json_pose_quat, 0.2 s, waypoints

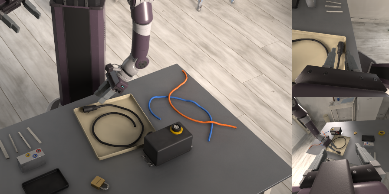R 360 -79 392, 44 78 -44, 86 -51 -6, 94. L 377 179 76, 27 -66 -70, -91 -41 3, 31. Camera 1807 418 1352, -75 -3 -66, -8 100 4
{"right": {"position": [0.360, -0.079, 0.392], "rotation": [0.282, -0.747, -0.404, -0.446], "gripper": 0.094}, "left": {"position": [0.377, 0.179, 0.076], "rotation": [0.221, 0.778, -0.496, 0.316], "gripper": 0.031}}

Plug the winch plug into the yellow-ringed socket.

{"right": {"rotation": [0.282, -0.747, -0.404, -0.447]}, "left": {"position": [0.379, 0.174, 0.068]}}
